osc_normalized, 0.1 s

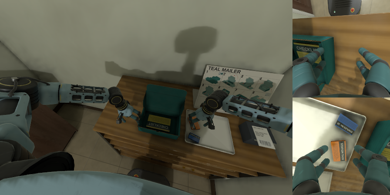R 468 -213 942, 0 0 -100, -24 97 0, 60, tips 19 -38 131, 19 38 131, -19 38 131, -19 -38 131. L 406 173 926, 0 -28 -96, 1 96 -28, 80, tips 19 48 131, 19 -48 131, -19 -48 131, -19 48 131. Base. Camera 125 17 1545, 59 14 -79, 23 -97 0

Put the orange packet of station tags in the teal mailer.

[0.005, -0.006, -0.002, 0.000, 0.000, 0.000, -0.07, 0.000, 0.000, 0.000, 0.000, 0.000, 0.000, 0.000, 0.000, 0.000, 0.000, 0.000, 0.000, 0.000, 0.000, 0.000, 0.000, 0.000, 0.000, -0.15, 0.000, 0.000, 0.000, 0.000, 0.000, 0.000, 0.000, 0.000, 0.000, 0.000, 0.000, 0.000, 0.000, 0.000, 0.000]
